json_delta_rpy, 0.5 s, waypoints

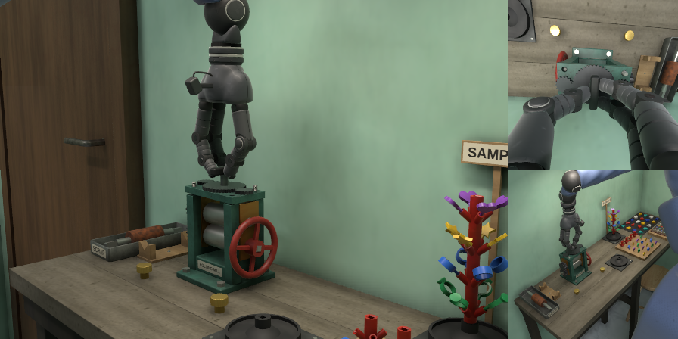R 701 1 1028, -1 4 -100, -18 98 4, 7, tips 0 -14 176, 15 16 178, -15 16 178. Camera 226 -844 1172, 53 83 -15, 84 -54 -1

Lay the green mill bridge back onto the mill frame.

{"arm": {"position": {"x": 0.1, "y": 0.0, "z": 12.0}, "rotation": {"roll": 0.1, "pitch": -0.1, "yaw": -0.1}, "grip": 0.00, "thumb": {"thumb_x": 0.0, "thumb_y": 30.5, "thumb_z": -17.6}, "index": {"index_x": 0.0, "index_y": -26.9, "index_z": -13.0}, "middle": {"middle_x": 0.0, "middle_y": -26.4, "middle_z": -12.8}}}
